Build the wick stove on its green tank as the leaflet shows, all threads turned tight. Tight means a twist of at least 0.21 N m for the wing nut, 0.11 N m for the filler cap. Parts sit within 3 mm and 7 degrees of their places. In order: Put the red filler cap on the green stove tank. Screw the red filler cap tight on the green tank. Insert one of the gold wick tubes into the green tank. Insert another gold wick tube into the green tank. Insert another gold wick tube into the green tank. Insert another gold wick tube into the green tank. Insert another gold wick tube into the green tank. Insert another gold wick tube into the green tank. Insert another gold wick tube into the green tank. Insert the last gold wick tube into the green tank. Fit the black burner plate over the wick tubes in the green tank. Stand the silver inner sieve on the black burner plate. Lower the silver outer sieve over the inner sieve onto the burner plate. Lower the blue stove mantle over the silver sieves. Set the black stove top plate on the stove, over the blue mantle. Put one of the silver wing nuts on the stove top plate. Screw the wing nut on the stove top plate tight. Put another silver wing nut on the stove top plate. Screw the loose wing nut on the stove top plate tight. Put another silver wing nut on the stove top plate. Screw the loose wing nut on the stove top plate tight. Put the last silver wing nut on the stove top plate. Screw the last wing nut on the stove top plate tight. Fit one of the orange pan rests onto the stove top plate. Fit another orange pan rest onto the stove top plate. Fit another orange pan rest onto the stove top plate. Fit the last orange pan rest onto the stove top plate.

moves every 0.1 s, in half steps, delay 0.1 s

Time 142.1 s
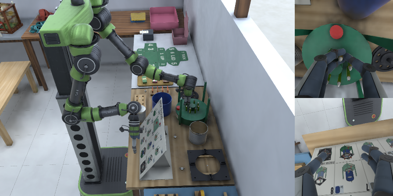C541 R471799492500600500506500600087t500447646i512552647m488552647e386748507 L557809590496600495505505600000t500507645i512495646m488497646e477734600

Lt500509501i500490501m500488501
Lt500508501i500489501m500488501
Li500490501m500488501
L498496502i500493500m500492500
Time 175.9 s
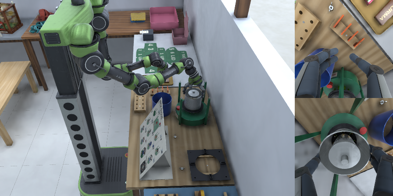C541 R567782583500600501411499545106t500439645i512562647m488562646e478729544 L517796639500600499578501563028t500523645i512478647m488478647e419755618

hold
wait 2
Lt500505501i500496501m500496501
Lt500525503i500476503m500476503
Lt500553497i500451499m500447497
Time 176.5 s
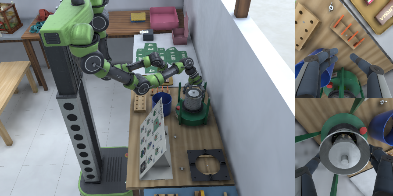C541 R567782583500600501411499545106t500439645i512562647m488562646e478729544 L517796639500600499578501563040t500529647i512472648m488472648e419755618

Lt500561490i500435488m500437490
Lt500555480i500443480m500448483
Lt500533482i500462480m500465481
Lt500518487m500481486
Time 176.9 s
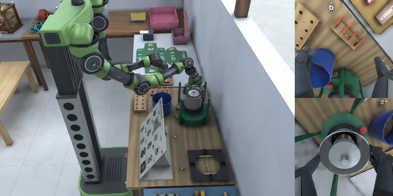C541 R567782583500600501411499545106t500439645i512562647m488562646e478729544 L517796639500600499578501563126t500595633i512405634m488408636e419755618

Lm500489492
hold
Rt500509501i500492501m500491501
Rt500501500i500500501m500500501
R498498500t500498500i500502500m500502500
Rt500497500i500503500m500503500
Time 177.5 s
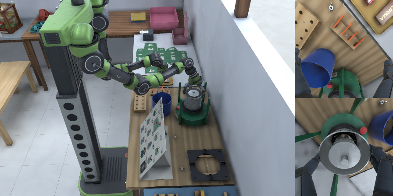C541 R567783583500600501411499545110t500437645i512564647m488564646e478729544 L517796639500600499578501563126t500602628i512398629m488397628e419755618

Rt500496500i500503500m500503500 L497494490t500494504i500510506m500510506
R498498498t500491500i500507500m500507500 L496484473i500512507m500513508
R498486498i500505500m500505500 L494484443t500494504i500506504
R498464498t500495500i500502500 L493494408t500495504i500504503m500505503
R495446493t500514500i500489500m500488500 L491504381t500499501i500501500m500500499
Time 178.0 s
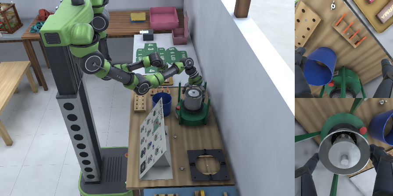C541 R567782583500600501411499545124t500429645i512570646m488570646e478729544 L517795635500600499578500563126t500596631i512408635m488408635e418755618

R488438484500502500500t500514501i500488500m500487500 L491508367t500494504i500506503m500503502
R471440465500508498500t500513500i500488500m500488500 L491506369t500498501i500501500m500501501
R448444440503514496500t500512500i500489500m500488500 L491504379500498500500t500497502i500500501
R429448417505518493500t500512500i500488500m500487500 L492506402i500499500
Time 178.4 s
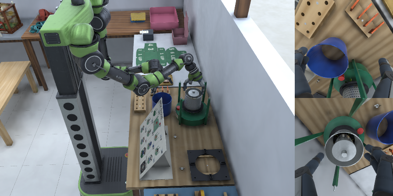C541 R565772581500600501411500546100t500441645i512559647m488558646e477730543 L516796614500600500578500563126t500592635i512411636m488410636e418755619

R415452405505520493500t500512500i500488500m500488500 L494514432
R409456402505520491500t500512500i500488500m500488500 L496518461
R405460401505522491500t500512500i500488500m500488500
R403464403505524491500t500512500i500488500m500488500
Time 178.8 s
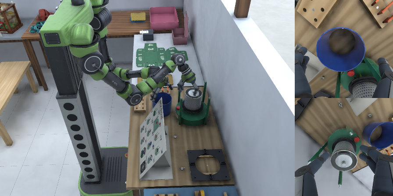C541 R551763564507600505418503557069t500457645i512544647m488543646e462744530 L515798600500600500577500564126t500591635i512410636m488410637e421756618

R401468403503524490500t500512500i500488500m500488500
R401472403503526490500t500512500i500488500m500488500
R399478402501526492500t500507500i500488500m500489500
R397486404501528494500t500505500i500495500m500495500 L498498498
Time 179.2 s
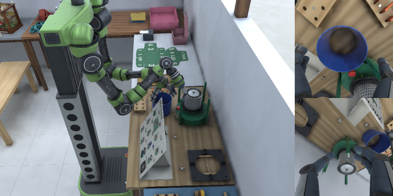C541 R536758549513599506426506567045t500470646i512532647m488531647e451750523 L515799600500600500577500564126t500591635i512410636m488410637e421755618

R397496406501530494500t500503500i500495500m500496500
R396506408499532496500t500505499i500498499
R396516408498534498500t500502500i500497500
R398528410498534500500t500506499i500496499m500496499
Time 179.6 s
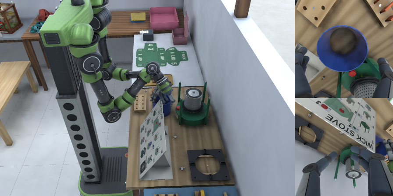C541 R518757533518598505439508579032t500475645i512525647m488524647e435755514 L515799599500600500577500564126t500591635i512410636m488410637e421755618

R398540412497536504500t500499500i500499500m500499500
R401550419499538506500
R404560421499540508500
R410570426501540510500
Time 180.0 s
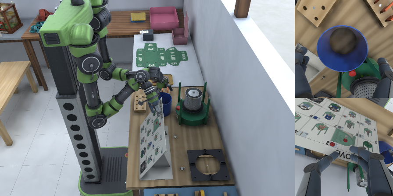C541 R499764515517598500460507592029t500476645i512522646m488522646e411755503 L515799599500600500577500564126t500591635i512410636m488410637e421755618

R413578429500538512500
R419586434502538514500
R422592436502538514500
R428590441504536515500
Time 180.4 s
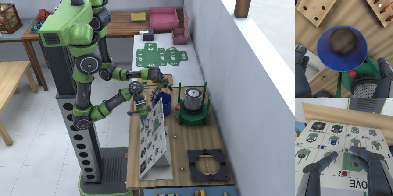C541 R484778503510599498482504598030t500476645i512523646m488522646e395751501 L515799599500600500577500564126t500591635i512410636m488410637e421755618

R435584448504534513500
R448570458504528511500
R460554470503520508500
R474534482501512506500
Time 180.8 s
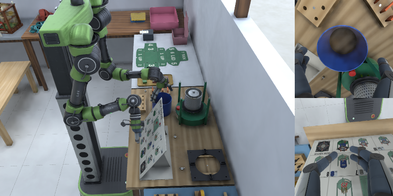C541 R473793494502600499502501600030t500476645i512523646m488522646e387748506 L515799599500600500577500564126t500591635i512410636m488410637e421755618

R487516492502506502500
hold
hold
hold
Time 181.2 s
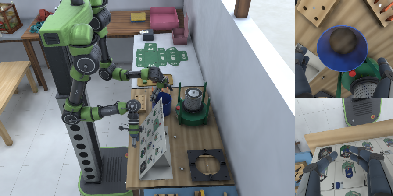C541 R471796492500600500506500600030t500476645i512523646m488522646e386748507 L515799599500600500577500564126t500591635i512410636m488410637e421755618

R498500500
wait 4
R500500502
hold
hold
hold
L496514499
L496526497
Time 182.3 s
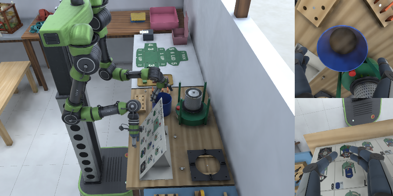C541 R471796492500600500506500600030t500476645i512523646m488522646e386748507 L515799599500600500577500564126t500591635i512410636m488410637e421755618

L496534499
L496530499
L498520500
L498508500
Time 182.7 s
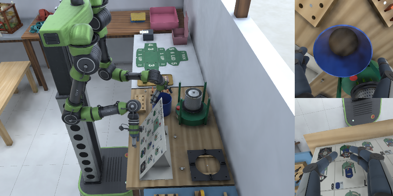C541 R471796492500600500506500600030t500476645i512523646m488522646e386748507 L514804599500600500577500564126t500591635i512410636m488410637e421756618

hold
Lt500496503i500505503m500505503
Lt500495504i500506504m500505504
Lt500495504m500505504
Lt500494504i500504503m500504503
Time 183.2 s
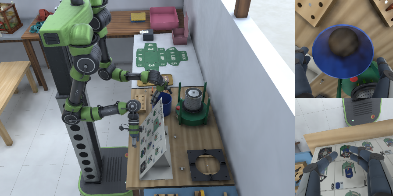C541 R471796492500600500506500600030t500476645i512523646m488522646e386748507 L514805599500600500577500564126t500587638i512414639m488414639e421756618

Lt500493504i500504503m500506504
Lt500493504i500504503m500506504
Lt500494503i500505503m500506503
Lt500495502i500506503m500507503
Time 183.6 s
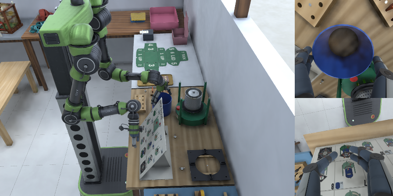C541 R471796492500600500506500600030t500476645i512523646m488522646e386748507 L514805599500600500577500564126t500581642i512418642m488419643e421756618

Lt500501500i500506503m500502501
Lt500497501i500503501m500504501
Lt500488505i500508503m500510504
Lt500477507i500514505m500516506
Lt500475507i500516505m500518506
L498490500i500517506
L498480500t500475507i500521507m500523507
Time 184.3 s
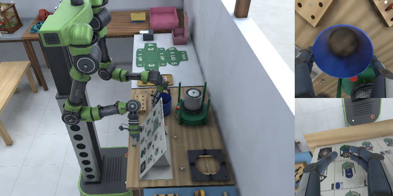C541 R471796492500600500506500600030t500476645i512523646m488522646e386748507 L514804599500600500577500564126t500576644i512422644m488422644e421756618

L500472500
L500472500
L498480502
hold
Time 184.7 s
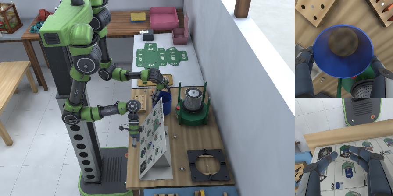C541 R471796493500600500506500600030t500476645i512523646m488522646e386748507 L514800599500600500577500564126t500576644i512422644m488422644e421756618

L498494500
hold
hold
L496476499
L495448495500502498500
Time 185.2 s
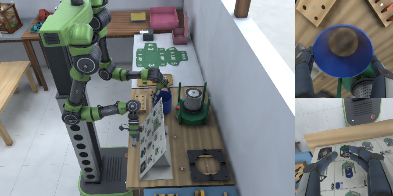C541 R471796493500600500506500600030t500476645i512523646m488522646e386748507 L514800599500600500577500564126t500576644i512422644m488422644e421756618

L492412485502504498500
L490388474502508500500
L495374465504510503500
L506368460504512503500
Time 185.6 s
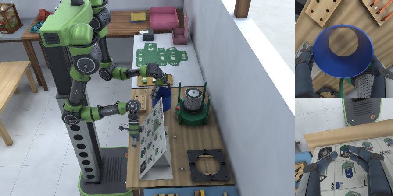C541 R471796493500600500506500600030t500476645i512523646m488522646e386748507 L513787597500600501578499562126t500576644i512422644m488422644e423755617

L526370459502510500500
L544374462502510500500
L563382467
L579392471500504502500
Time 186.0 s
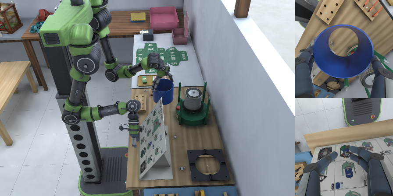C541 R471796492500600500506500600030t500476645i512523646m488522646e386748507 L519762589500600502583499556126t500576644i512422644m488422644e441753608

L594404477
L606412481498498500500
L615424487496496497500
L621436489496492497500
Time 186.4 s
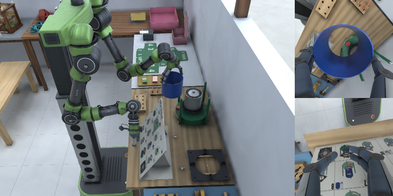C541 R471796492500600500506500600030t500476645i512523646m488522646e386748507 L536746585499600502583500556126t500576644i512422644m488422644e463743600

L626454492498490498500
L626470494498488498500
L609500498498488498500
L585532500499490496500
